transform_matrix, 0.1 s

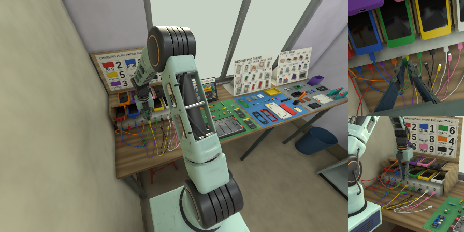R 574 95 93, 8 0 -100, 4 -100 0, 11. Base. Camera -5 109 709, 64 -22 -74, -32 -95 0
matrix: 0.996 0.036 0.082 0.574 0.036 -0.999 0.001 0.095 0.082 0.002 -0.997 0.093; gripper: 0.011
base: 0.000 0.000 0.000

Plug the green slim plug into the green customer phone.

matrix: 0.997 0.000 0.081 0.583 0.001 -1.000 -0.002 0.092 0.081 0.002 -0.997 0.095; gripper: 0.000
